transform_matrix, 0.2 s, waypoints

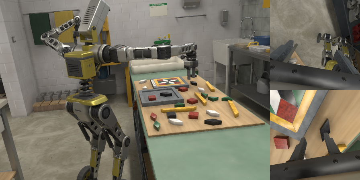R 407 -574 936, -1 1 -100, 98 -19 -1, 47. L 281 339 1179, 0 0 -100, 0 -100 0, 110. Base. Camera -1076 -1127 1368, 78 55 -31, 55 -83 -8
right matrix: 0.192 0.981 -0.006 0.407 0.981 -0.192 0.009 -0.574 0.007 -0.008 -1.000 0.936; gripper: 0.047
left matrix: 1.000 0.000 0.003 0.281 0.000 -1.000 0.000 0.339 0.003 0.000 -1.000 1.179; gripper: 0.110
base: 0.000 0.000 0.000

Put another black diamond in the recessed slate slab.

right matrix: 0.200 0.980 -0.005 0.434 0.980 -0.200 -0.004 -0.581 -0.004 -0.004 -1.000 0.930
left matrix: 1.000 0.000 0.002 0.281 0.000 -1.000 0.000 0.339 0.002 0.000 -1.000 1.179
